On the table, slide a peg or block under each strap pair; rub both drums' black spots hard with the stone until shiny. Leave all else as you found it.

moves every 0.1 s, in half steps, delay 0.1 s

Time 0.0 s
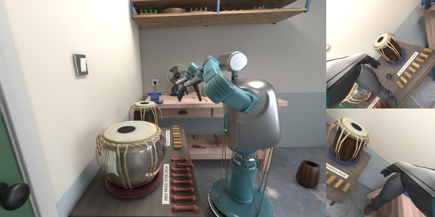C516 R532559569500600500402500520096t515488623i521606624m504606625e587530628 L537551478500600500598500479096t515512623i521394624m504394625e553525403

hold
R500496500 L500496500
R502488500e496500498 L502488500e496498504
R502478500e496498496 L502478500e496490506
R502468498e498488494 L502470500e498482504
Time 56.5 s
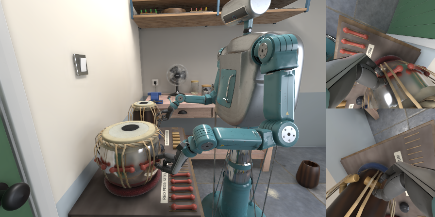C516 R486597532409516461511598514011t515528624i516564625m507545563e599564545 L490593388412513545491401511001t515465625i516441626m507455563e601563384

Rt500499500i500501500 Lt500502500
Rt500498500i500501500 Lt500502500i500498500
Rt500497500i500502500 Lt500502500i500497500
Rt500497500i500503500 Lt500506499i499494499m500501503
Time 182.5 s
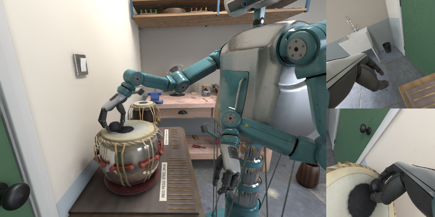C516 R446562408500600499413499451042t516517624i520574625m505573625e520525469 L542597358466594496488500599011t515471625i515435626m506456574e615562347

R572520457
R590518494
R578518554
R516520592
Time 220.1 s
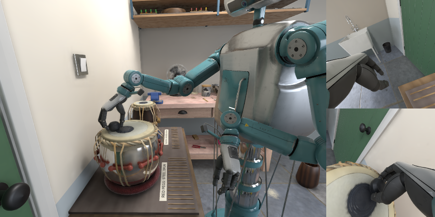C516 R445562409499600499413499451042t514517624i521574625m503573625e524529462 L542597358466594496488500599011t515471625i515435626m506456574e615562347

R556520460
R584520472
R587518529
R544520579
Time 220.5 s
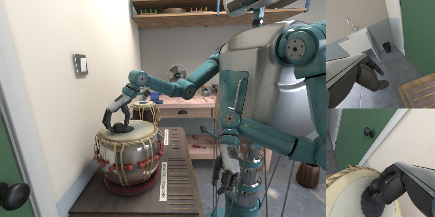C516 R456562405499600499413498452041t512518624i521574625m503574625e531539463 L541597358466594496488500599011t515471625i515435626m506456574e615562347

R477520594
R432520553
R421520482
R467520436t503542485
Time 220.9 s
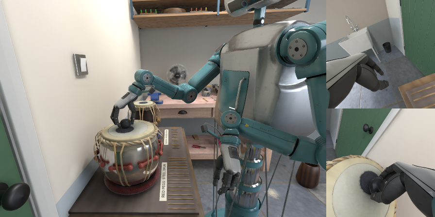C516 R452562416499600499413499451042t515517624i521574625m503573625e527535466 L542597358466594496488500599011t515471625i515435626m506456574e615562347

R537520431
R580518475
R583518541
R534518579t508541486
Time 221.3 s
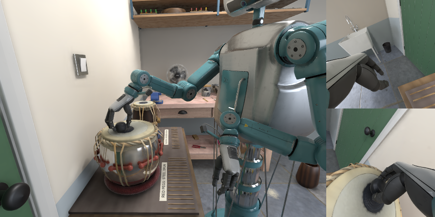C516 R456562406499600499413499452041t511518624i521574625m503574625e530538463 L541597358466594496488500599011t515471625i515435626m506456574e615562347

R462520577
R426520530
R439520459
R493520424
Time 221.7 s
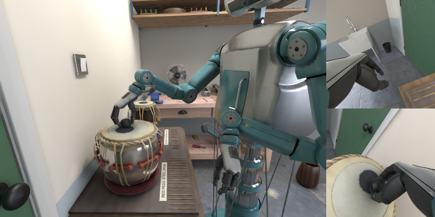C516 R452562417499600499413499452042t514517624i521574625m503573625e528536466 L542597358466594496488500599011t515471625i515435626m506456574e615562347

R559518435
R587518491
R569518559
R511518583
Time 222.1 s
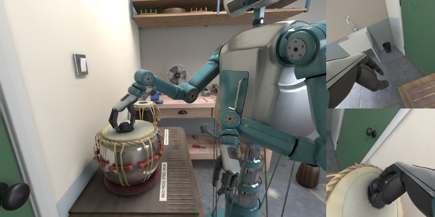C516 R460562407499600499413498452041t512518624i521574625m503574625e532541463 L541597358466594496488500599011t515471625i515435626m506456574e615562347

R441520559
R418520501
R446520439
R506520417
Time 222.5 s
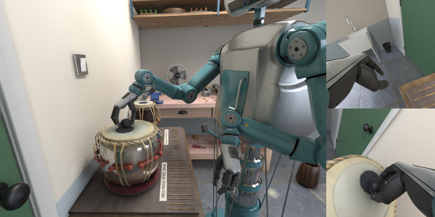C516 R454562416500600499413499452042t514517624i521574625m503573625e530539468 L542597358466594496488500599011t515471625i515435626m506456574e615562347

R569520439
R587518497
R560518562
R498520583
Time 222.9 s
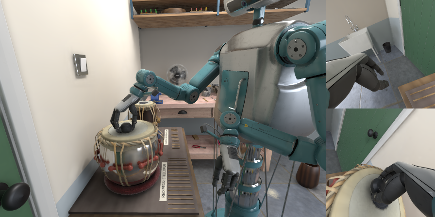C516 R463562406499600499413498451041t513518624i521575625m503574625e535544465 L542597358466594496488500599011t515471625i515435626m506456574e615562347

R433520558
R413520503
R434520443
R491520417
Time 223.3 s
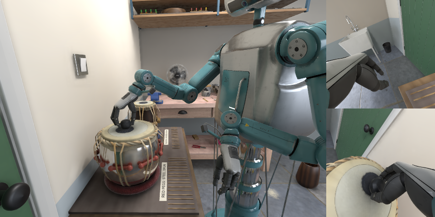C516 R453562413500600499413499452041t514517624i521574625m503573625e528535464 L542597358466594496488500599011t515471625i515435626m506456574e615562347

R554520431
R580518486
R568518552
R514518587
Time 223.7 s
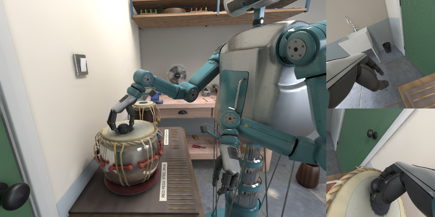C516 R459562402499600499413498451041t512518624i521575625m503574625e532539460 L541597358466594496488500599011t515471625i515435626m506456574e615562347

R448520579t504541486
R413520531
R415520465
R463520428
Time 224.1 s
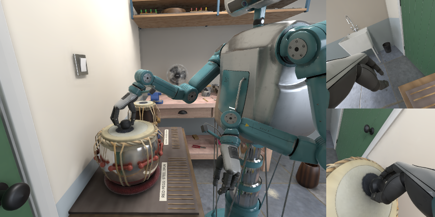C516 R452562413500600499413499451042t513517624i521574625m503573625e527534464 L542597358466594496488500599011t515471625i515435626m506456574e615562347

R533520425
R576518469
R583518536
R537518583
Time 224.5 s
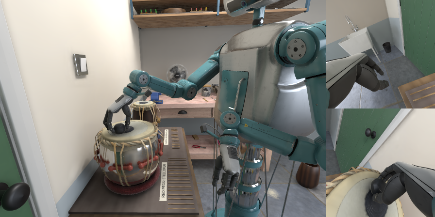C516 R456562402499600499413499452041t509518624i521574625m503574625e530536459 L541597358466594496488500599011t515471625i515435626m506456574e615562347

R471520592
R424520552
R411520487
R432520454
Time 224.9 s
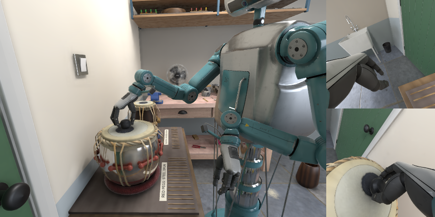C516 R452562415499600499413499451041t511517624i521573625m503573625e527535465 L542597358466594496488500599011t515471625i515435626m506456574e615562347

R467520468
hold
R499520502
hold
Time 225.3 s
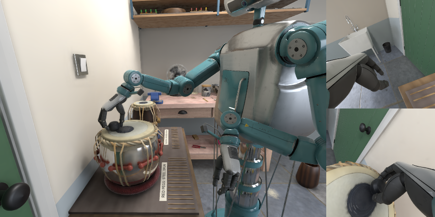C516 R445562409499600499413499452041t510517624i521573625m503573625e524529461 L542597358466594496488500599011t515471625i515435626m506456574e615562347

R501518503
R514502518501506498500e505522526
R532486540500512500500e506536556
R552474565500520500500e508544585
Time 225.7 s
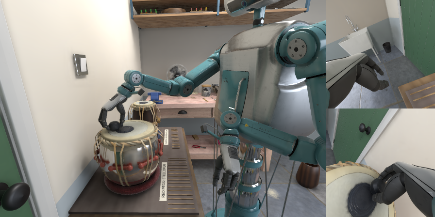C516 R447562411500600499411499454041t510518624i521574625m503574625e525534466 L541597358466594496488500599011t515471625i515435626m506456574e615562347

R568466580500524500500e510536602
R575474589501528498500e510526613
R576482592501530498500e517520605
R578494592501532498500e533528588
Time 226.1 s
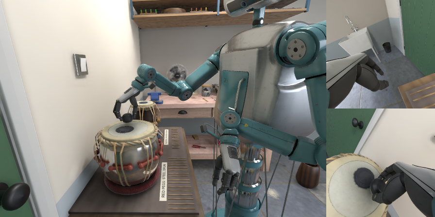C516 R461557428499600499405499470041t510518624i521574625m503574625e528540488 L541597358466594496488500599011t515471625i515435626m506456574e615563347

R576502592501532498500
R574516591501534498500
R571530589501534498500
R564550585501536498500
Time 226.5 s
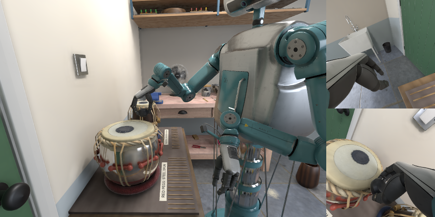C516 R475558444499600499401499490041t510518624i521574625m503574625e536546499 L541597358466594496488500599011t515471625i515435626m506456574e615562347

R558566578501536498500
R548584566501534498500
R539594556503530499500
R528604545502528501500
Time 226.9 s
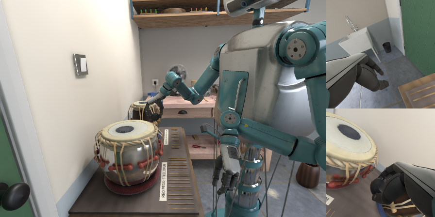C516 R487572459500600499401500514041t510518624i521574625m503574625e552553510 L541597358466594496488500599011t515471625i515435626m506456574e615562347

R521610536502526501500
R511612526500524500500
R506614517500522500500t506541485
R502612511500520500500
